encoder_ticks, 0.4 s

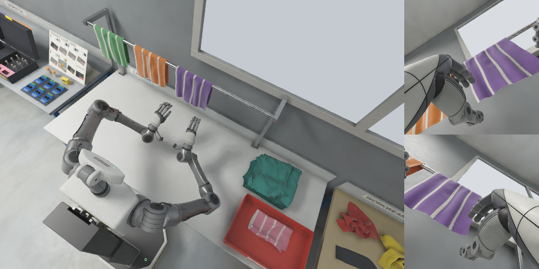R joints 41 37 -56 92 -87 -61 124, 710 -86 313, 99 14 4, -4 0 100, 60, tips 12 13 134, 25 89 135, 6 89 135, -12 90 131. L joints 71 47 -103 96 -62 -94 135, 704 107 312, 99 -14 5, 5 0 -100, 60, tips 12 -13 134, 25 -89 135, 7 -89 135, -11 -89 131. Torso joints 732. Base. Camera -33 -432 1461, 50 19 -84, 50 -86 11
2511,2464,1407,3094,1062,1356,3462,60,12,13,134,25,89,135,6,89,135,-12,90,131,2850,2578,873,3136,1345,976,3580,60,12,-13,134,25,-89,135,7,-89,135,-11,-89,131,732,0,0,2048

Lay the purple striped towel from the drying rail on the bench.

2571,2426,1387,2909,905,1260,3635,60,13,12,134,25,88,135,6,89,135,-12,90,131,2840,2512,884,2945,1258,933,3666,60,12,-13,134,25,-88,135,7,-89,135,-11,-90,131,732,0,0,2048
